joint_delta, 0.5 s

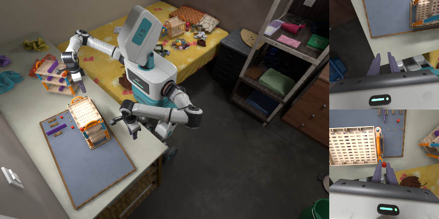R joints 125 54 -101 107 -65 101 74, 404 -255 291, 0 0 -100, -34 -94 0, 16. L joints 137 49 -117 115 -60 88 49, 379 220 262, 0 0 -100, -15 -99 0, 27. Torso joints 348. Base. Camera 650 701 1218, -44 -41 -80, -70 71 3

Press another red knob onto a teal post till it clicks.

R478485514514496483421485 B500500500
